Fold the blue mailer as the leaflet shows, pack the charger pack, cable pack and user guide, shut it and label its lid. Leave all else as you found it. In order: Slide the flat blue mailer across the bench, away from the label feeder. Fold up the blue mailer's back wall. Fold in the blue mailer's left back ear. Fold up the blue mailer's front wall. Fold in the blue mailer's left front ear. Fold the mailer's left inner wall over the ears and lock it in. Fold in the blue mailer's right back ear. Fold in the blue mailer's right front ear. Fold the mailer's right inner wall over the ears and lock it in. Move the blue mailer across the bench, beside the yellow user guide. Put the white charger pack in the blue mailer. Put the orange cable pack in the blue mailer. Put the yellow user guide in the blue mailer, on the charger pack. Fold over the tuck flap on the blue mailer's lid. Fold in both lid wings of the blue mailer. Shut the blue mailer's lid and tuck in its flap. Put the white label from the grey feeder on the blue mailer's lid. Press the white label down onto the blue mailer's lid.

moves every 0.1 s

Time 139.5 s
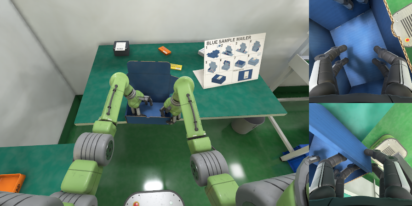C553 R518669350480598500568514428028t518472645i518516643m482516644r482496638e544624276 L487671365542591503459522412064t518539647i518459647m482461647r482540647e455611286

Ri500482493r500506497 L505499502513525504500
L506499502513525504500
L506499503512524504500
Rt500518494i500482492r500508496 L507500505512524504500t500499500
L509500507512525505500
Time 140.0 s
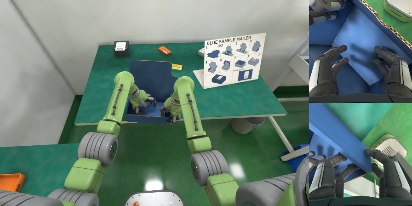C553 R518669350480598500567514427027t518473645i518516643m482516644r482495638e544624276 L490671367537593506424534444065t518541647i518459647m482460647r482540647e457613287

L511500508511525506500
L512500509511524506500
L515501510511523506500
L522504510510521506500
R499503498 L528505510508517505500
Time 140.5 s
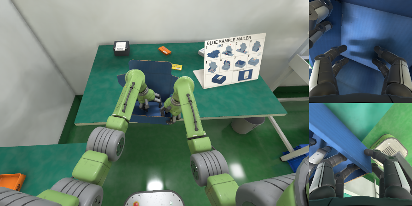C553 R518669350480598500567514427027t518473645i518516643m482516644r482495638e544624276 L499672373529595509405530491064t518540647i518459647m482460647r482540647e462613291

R499504498 L523503506505510502500
R498504498 L515499502502503500500
R497505498 L510498499
R496506498m500483492r500509495 L509497500
R495506498 L509496500
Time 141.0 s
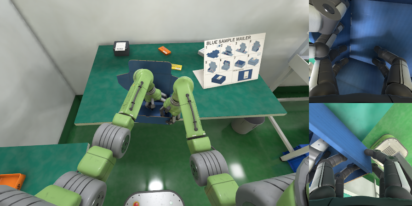C553 R518669351480598500567514427027t518474645i518517643m482516644r482495638e544624277 L506672375529595510404529497063t518540647i518460647m482460647r482540647e466612294

R494507498 L509495500
R494507498t500515496r500507497 L509495500
R494507497 L509496500i500496499
R495507498t500512497i501479492 L506497500i500493499
Li500490500
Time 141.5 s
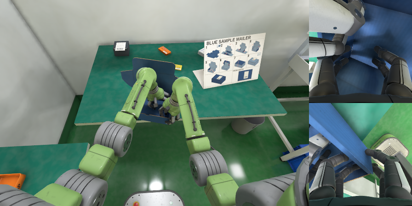C553 R517670351480598500566513426024t518478644i518518643m482516644r482494638e543624277 L509670375529595510405530497055t518540647i518468646m482460647r482540647e468610295

Rt501513495i500480492m500482491r500505499 Li500488500
Li500486500
Li500485500
Li500486500
L501500501500500501500t500502500i500484500m500498500r500502500
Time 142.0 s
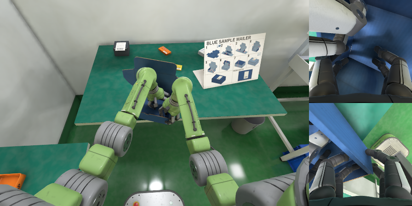C553 R517670351480598500566513426023t518479644i518519643m482516644r482492639e543624277 L509670375529595510405530497061t518540647i518463646m482460647r482540646e468610295

R497504498 L501501502500504500500i500483500
R498502499500499501500 L500502504500508500500i500484500r500502500
R498500499501499500500 L499502505500510500500i500484499
R498498499t500511496r500508498 L498502505500511501500
R498498499500499500500 L498502504500511500500i500487499
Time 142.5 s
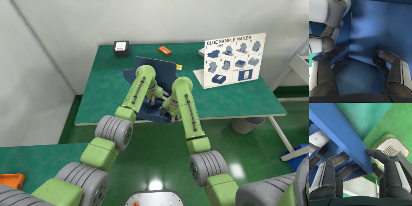C553 R517669350481598501566514426023t518479644i518518643m482516644r482492639e543624276 L508671377530595505405529512071t518541647i518455646m482459647r482541646e468608299

L498505504500510500500i500489500
Rr500508497 L499512502500507500500i500492500
L499517500500505500500i500495500
Rt500511495r500508497 L500516498t500502500i500497500
Lt499508501i500496500m500496500r500504500
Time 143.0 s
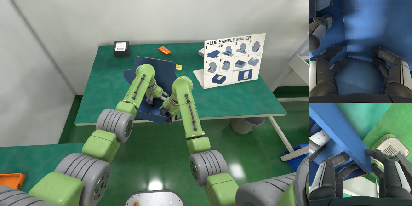C553 R517669351481598501565514425022t518480644i518517643m482515644r482491639e543624277 L508674380529596502407528522072t519538645i518449646m482459647r482541646e469605304

Ri500481492 L502513497500500499500t499517502i500492500m500490500r500509500
Lt499521501i500485499m500485500r500516500
L502513496t499529500i500481499m500486500r500520500
L502513496t498531499i500478498r500520499
Rt500510497 Lt498533497i500476496m500492499r500522498
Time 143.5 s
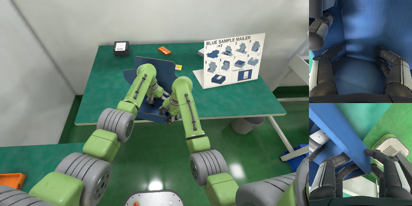C553 R517669351481598501565514425018t518482642i518517643m482514644r482490639e543624277 L508673380528596503406527522077t519543646i518450648m482447647r482550647e469605305

Rt500508498 L501515496t498534496i500475495m500491499r500521497
Rt500505498 L501516496t498532495i500475494m500491499r500517497
Ri500482491r500510497 L501516496t498529495i500474493m500490499
Rt501504499 Li500474492r500505498
L502516495t499525495i500474492m500491498r500493501
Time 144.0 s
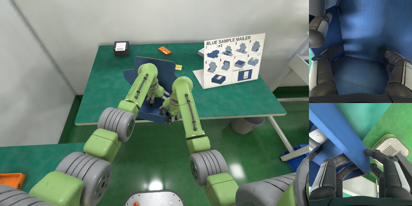C553 R517669351481598501565514425014t518486641i518516643m482514643r482490639e543624277 L509673380527596503406525521095t518556646i518445648m482443647r482571644e470604305

Rt500502500m500484491 L503515495t499522495i500474492m500491498r500489502
Ri500482492r500515494 Lt499519496i500475492r500490502
Rr500515493 L504515495t500515497i500474491r500494501
Rm500485492r500516493 Lt500511499m500492498
Rt500504498i500483492m500486492r500511495 Lt500500502i500487496m500497499r500497501
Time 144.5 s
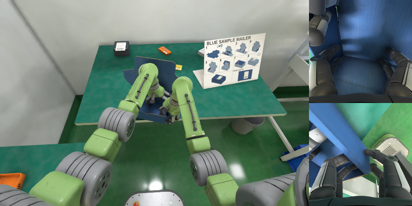C553 R517670351481598501565513425012t518487642i518515643m482513643r482489640e544624277 L509673380526597503406524522109t518567643i518442647m482441647r482560646e471604305

Rt500503498 Lt500490504i500503500m500506501r500492502
Lt500485504i500510501m500512501r500487502
Lt500484504i500510501
Lr500493500
Lt500490503i500492499m500491499r500510499
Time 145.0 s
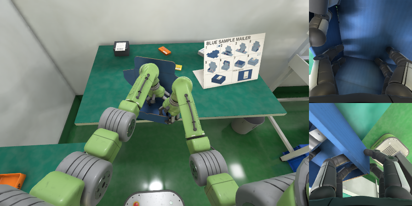C553 R517670351481598501565513425011t518488641i518515642m482513643r482489640e543624277 L509673380525597503405523522100t518568644i518452648m482452648r482547648e471604305

L501512495t500488503r500511498
L495500498499500495500t500486503
L490487500499501495500t501485503i500492498r500504499
Ri500484493 L490475502499503491500t501489502i500494498m500496499
Rm500487493r500511496 L494468501499503489500t501500500i500495498m500495498
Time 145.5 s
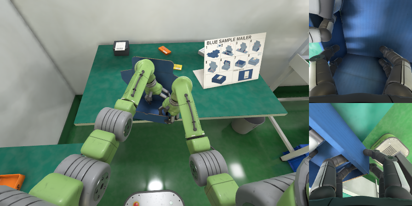C553 R516669350481598500566513426012t518486641i518514642m482512642r482489640e543624275 L506666379531595501408530524096t519553647i518441646m482442647r482559647e468603303

Ri500486494 L503471496499502492500t500505500i500499500m500497499
Rm500488494 L510476495t500506499m500499499
L510486496
Rt501505498 Li500501500m500501500
hold
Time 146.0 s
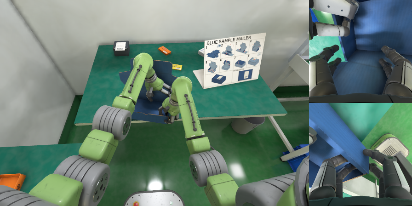C553 R516669350480598501566514426012t518485642i518513642m482512642r482489640e543624276 L510659379535594500409534525103t519559647i518440647m482441646r482559647e468600303

Rt501506498i500487495
hold
hold
Rt500506497 L499499498
L499498496
L500497495
